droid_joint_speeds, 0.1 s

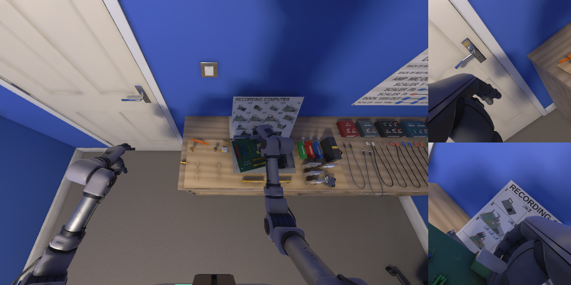R joints 14 2 87 17 -56 -19, 596 -246 177, 18 6 -98, 95 26 19, 18, tips 15 30 124, 22 62 125, 5 63 124, -12 63 121, -31 59 109. L joints -14 45 118 30 -61 23, 431 425 247, 0 0 -100, -100 0 0, 96, tips 15 12 123, 26 -105 124, 5 -106 125, -16 -106 122, -40 -102 103. Torso joints 776. Base. Head 0 66. Camera 220 0 926, 41 0 -91, 0 -100 0

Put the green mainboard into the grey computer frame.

[0.08, 0.01, -0.27, -0.21, 0.06, 0.40, 0.97, 0.000, 0.000, 0.000, 0.000, 0.000, 0.000, 0.000, 0.000, 0.000, 0.000, 0.000, 0.000, 0.000, 0.000, 0.000, 0.00, 0.01, 0.00, 0.00, 0.00, 0.00, 0.00, 0.000, 0.000, 0.000, 0.000, 0.000, 0.000, 0.000, 0.000, 0.000, 0.000, 0.000, 0.000, 0.000, 0.000, 0.000, 0.000, 0.000, -0.004, 0.00, 0.00, 0.00]
